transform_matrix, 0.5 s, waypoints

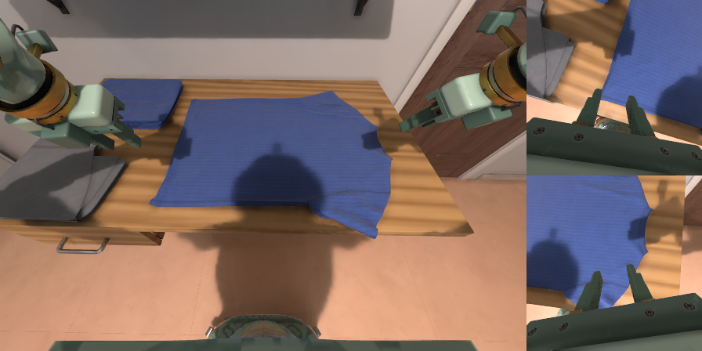R 512 -304 966, 45 11 -89, 28 -96 3, 39. L 465 263 959, 36 1 -93, 10 -99 2, 39. Base. Head 0 54. Camera 209 0 1209, 58 0 -81, 0 -100 0
right matrix: 0.848 0.280 0.450 0.512 0.260 -0.960 0.105 -0.304 0.461 0.028 -0.887 0.966; gripper: 0.039
left matrix: 0.926 0.098 0.364 0.465 0.100 -0.995 0.015 0.263 0.364 0.023 -0.931 0.959; gripper: 0.039
base: 0.000 0.000 0.000
head: -0.001 0.948

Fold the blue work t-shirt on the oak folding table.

right matrix: 0.671 0.687 0.278 0.469 0.681 -0.720 0.136 -0.289 0.294 0.098 -0.951 0.909
left matrix: 0.765 0.601 0.232 0.455 0.600 -0.796 0.081 0.262 0.233 0.077 -0.969 0.903
head: -0.001 0.946
